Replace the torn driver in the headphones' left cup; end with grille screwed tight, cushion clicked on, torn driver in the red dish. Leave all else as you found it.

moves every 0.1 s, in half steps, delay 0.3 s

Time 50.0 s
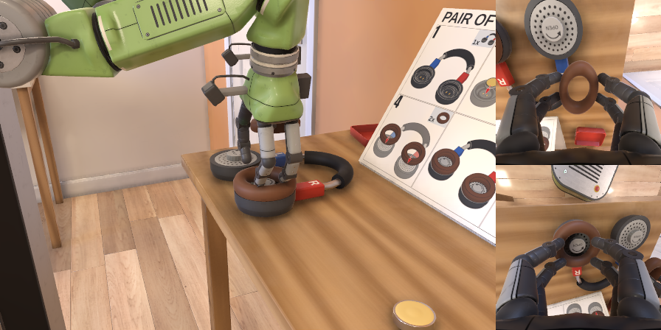C522 R505562401492597523467476591039t518472646i518527647m482527647r482471647e434513380 L512561451499600499477500597053t518536646i518467646m482464647r482535646e439518472

Rr500499501 L569520556502512498500i500502500
L561536550502508498500
Rr500500501 L540548532502506498500
L517552515m500505499
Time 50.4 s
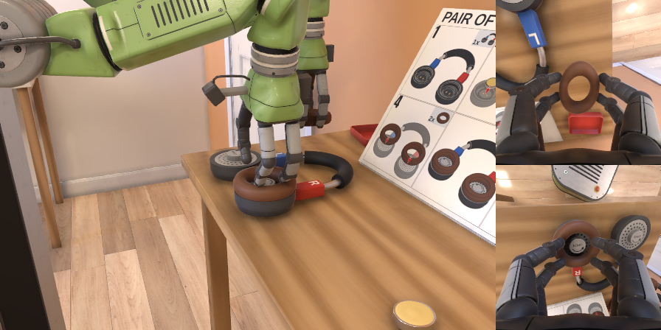C522 R505562401492597523467476591039t518472646i518527647m482527647r482472646e434513380 L530563466499600499488501599054t518537646i518467646m482464647r482536646e455517474

L504544504
Rt500493502 L498530500i500502500m500504500r500495500
L498516498i500501500m500502500r500498500
Lt500501500i500499500m500500501r500501500
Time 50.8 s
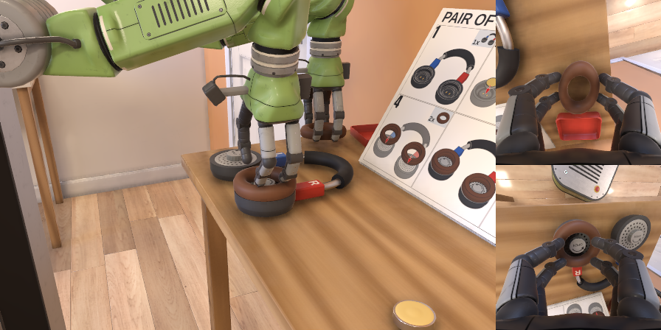C522 R505562401492597523467476591039t518472646i518527647m482527647r482472646e434513380 L535573471499600500491500600055t518537646i518467646m482464647r482536646e459517475

Li500499500m500499500
Lt500502500i500498500m500498500r500501500
Lt500503500i500497500m500497500r500502500
Lt500506500i500492500m500493500r500505500
Lt500511500i500486500m500486500r500511500
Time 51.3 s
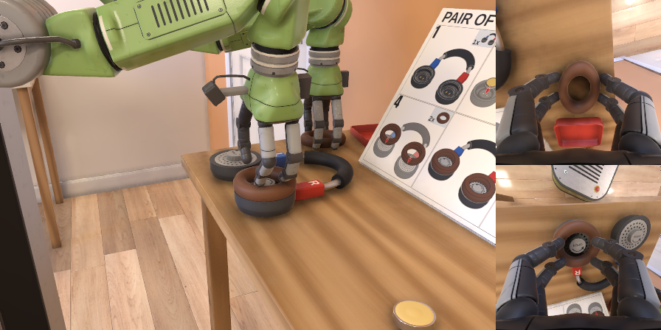C522 R505562401492597523467476591039t518472646i518527647m482527647r482472647e434513380 L535576471500600500491500600057t519538646i518466646m482463647r482539646e459519475

Lt500514500i500483500m500479499r500515500
Li500487500m500480498
Lr500506500
Li500496500m500499500
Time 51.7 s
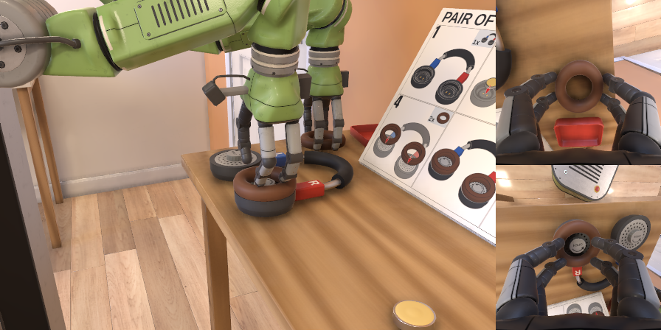C522 R505562401492597523467476591039t518472646i518527647m482527647r482472647e434513380 L535576471500600500491500600072t519545646i518458647m482457647r482544647e459519475

Li500498500m500505501
Li500499500m500506501
Rt500494502
hold
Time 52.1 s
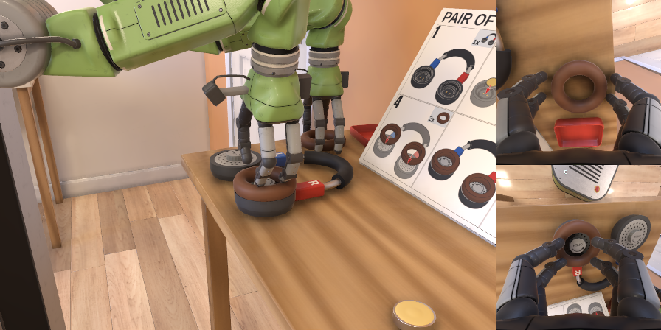C522 R505562401492597523467476591039t518472646i518527647m482527647r482472647e434513380 L535576471500600500491500600094t519555646i518445647m482438646r482555647e459519475

hold
L500478500t500504500i500496500m500497500r500504500
L498454498
L489438491500508500500m500497500
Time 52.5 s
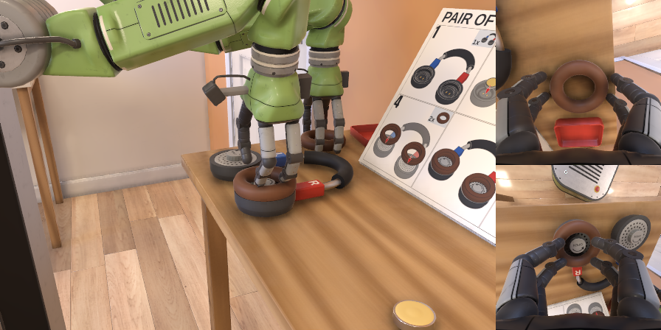C522 R505562401492597523467476591039t518473647i518527647m482527647r482472647e434513380 L535576471500600500491500600095t519555646i518444647m482444646r482555647e459519475

L475436482500518500500t500495500i500503500m500504500r500497500
Rr500499500 L460452470500528502500t500489500i500509500m500510500r500491500
L448476459500534502500t500487500i500511500m500512500r500489500
L445492455500538502500i500512500m500512500r500489500
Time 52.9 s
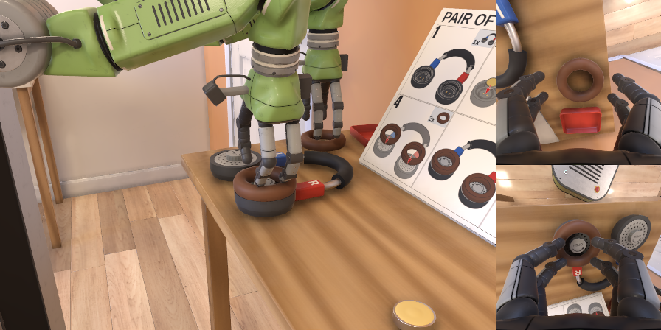C522 R505562401492597523467476591038t518473647i518527647m482527647r482472647e434513380 L534566469501600500495500600102t519559646i518441647m482441647r482559647e458517475

L443498452500538502500i500512500m500512500r500488500
Rr500499500 L441500450500538502500t500497500i500512500m500512500r500488500
L441502450500538502500t500495500i500512500m500512500r500488500
L443502452500538502500t500493500i500512500m500512500r500488500
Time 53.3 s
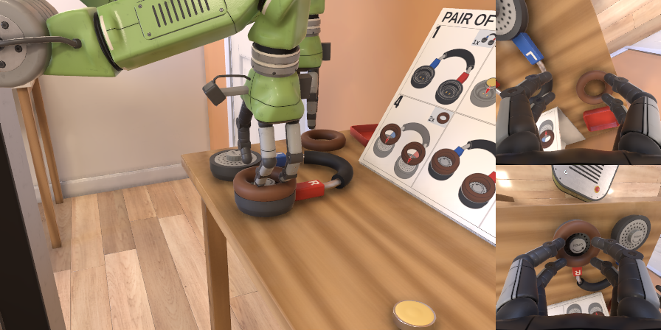C522 R505562401492597523467476591039t518473647i518527647m482527647r482472647e434513380 L523561461501600500520499598076t519546646i518454647m482455646r482546647e450518473

L441502452500538502500t500491500i500512500m500512500r500488500
Rt500493501 L441500452500538502500t500488500i500512500m500511500r500488500
L443500452498538502500t500488500i500506500m500505500r500494500
Rr500498501 L443500454498538502500t500488500i500505500m500504500r500495500
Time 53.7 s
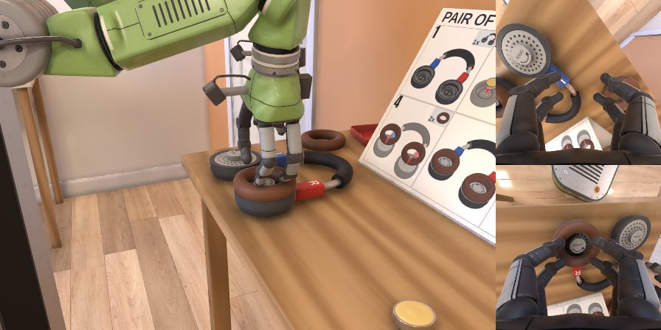C522 R505562401492597523467476591038t518473647i518527647m482527647r482472646e434513380 L511561450501600501547499588055t519539646i518468647m482469647r482532647e441520471

L445500455500536502500t500497499i500506498m500506498r500493498
L452500461500532502500t500489497i500522493m500521493r500478493
L464500470500532502500t500497500i500501500m500500501r500499500
L479502483500558502500t500491498i500509497m500508497r500491497e490496503
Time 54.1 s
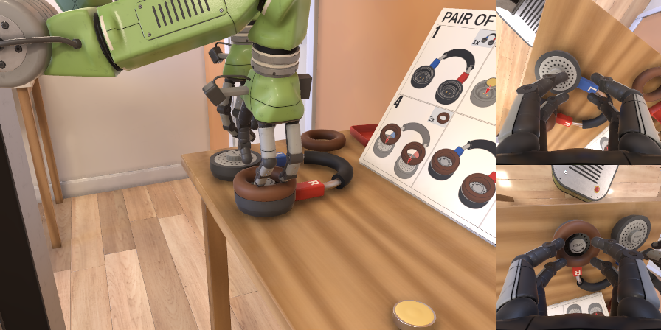C522 R505562401492597523467476591039t518472646i518527647m482527647r482472646e434513380 L498561440501600500570499572031t519524646i518477647m482477647r482523647e433521472

Rr500499501 L492500494500590502500t500502502i500490503m500490503r500510503e496496502
Rt501494502 L498500500500608502500m500493502r500508502e500498500
L500502500500610502500
L500500500500610500500e500502500
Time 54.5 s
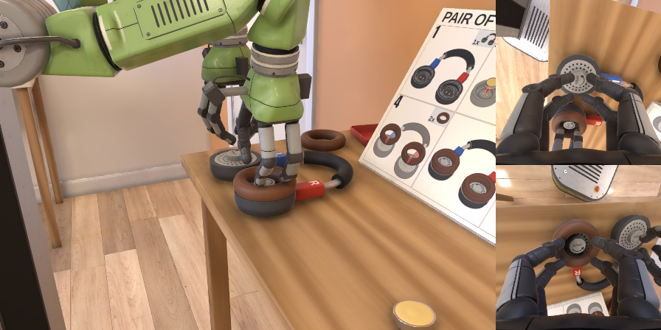C522 R505562401492597523467475591039t518472646i518527647m482527647r482472646e434513380 L492561434500600500591500541013t519517645i518488644m482487644r482512644e429521472

L500498500500610500500
Rt500494502 L500500500500610502500e500502500
L500500500500602500500
L500500500500564500500
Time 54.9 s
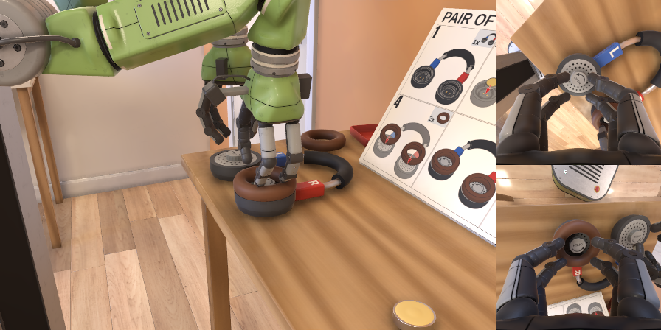C522 R505562401492597523466476591039t519472646i518527647m482527647r482472647e434513380 L492561434500600500592500461025t519521647i518480646m482479647r482521646e429521472

L500500500500524500500
hold
hold
L500510500
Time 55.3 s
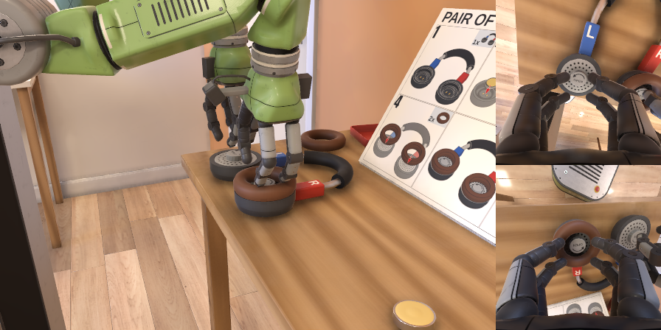C522 R505562401492597523466476591039t519473646i518527647m482527647r482472647e434512380 L492561434500600500555500416026t519521647i518479646m482479647r482521646e429522472

Rr500498501 L500522500
L500528500
L500528500
L498524502
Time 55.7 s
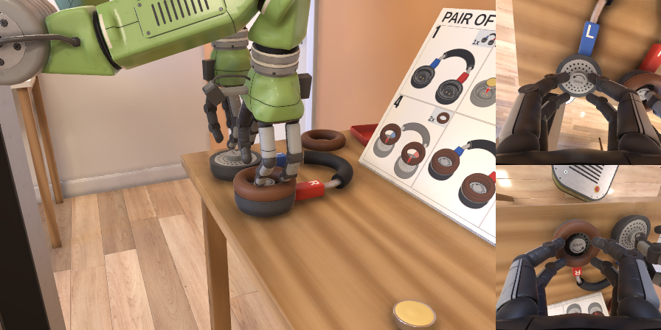C522 R505562401492597523466476591039t519473646i518527647m482527647r482472647e434512380 L492562434500600500554500416026t519521647i518479646m482479647r482521646e429522472

Rr500498500 L500518500
L500510500
hold
Lt500497500i500502500m500502500r500498500
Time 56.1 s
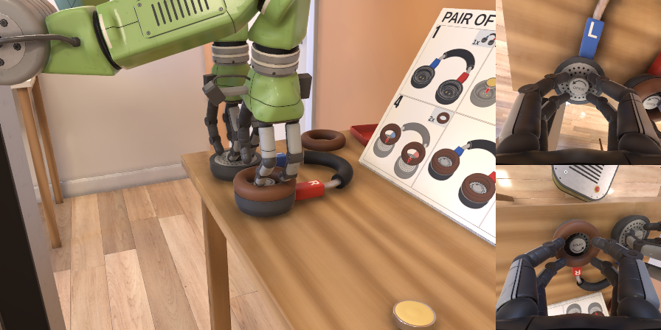C522 R505562401492597523466476591039t519473647i518527647m482527647r482472647e434512380 L492568435500600500554500416026t519521647i518479646m482479647r482521646e428524473

Lt500495500i500504500m500504500r500496500
Lt500495500i500504500
Lt500495500i500504500m500505500r500496500
Lt500495500i500504500m500505500r500496500
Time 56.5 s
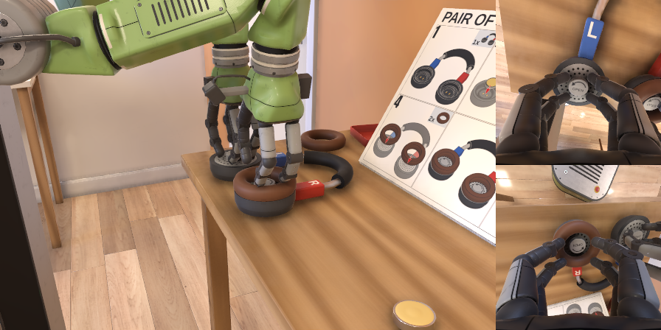C522 R505562401492597523466476591039t518473646i518527647m482527647r482472647e434512380 L492568435500600500554500416024t518520647i518480646m482479646r482520646e428525473

Lt500494500i500504500m500505500r500496500
Lt500494500i500505500m500505500r500496500
Lt500494499i500505500m500505500r500496500
Rr500498501 Lt500499499i500499500m500501500r500495500
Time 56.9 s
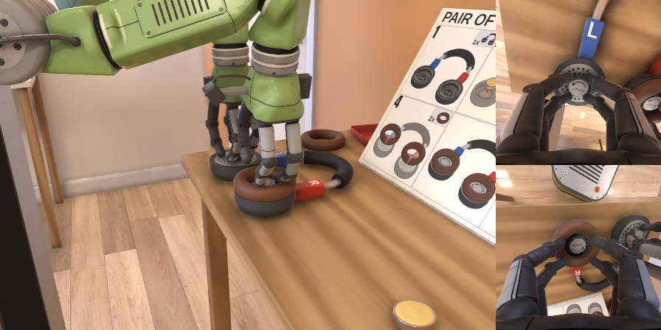C522 R505562401492597523466476591039t518473646i518527647m482527647r482472646e434512380 L492568434500600500554500416012t518514647i518486646m482484647r482515646e428525473

Lt500494497i500506497m500507497r500494497
Rt500494501 Lt500490495i500513494m500513494r500488494
Lt500486494i500519492m500519492r500482492
L498502502500492500500i500517493m500517493r500484493
L498502500500454500500i500516493m500516493
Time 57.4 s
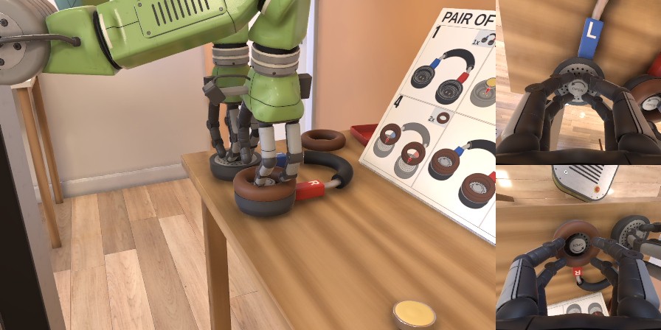C522 R505562401492597523466476591039t518473647i518527647m482527647r482472647e434512380 L492568434500600500554500416009t519512647i518487647m482486647r482513647e428525473

L498502500500412500500
L498500500500392500500m500516493r500485493
L500500500500388500500
L500500500500388500500
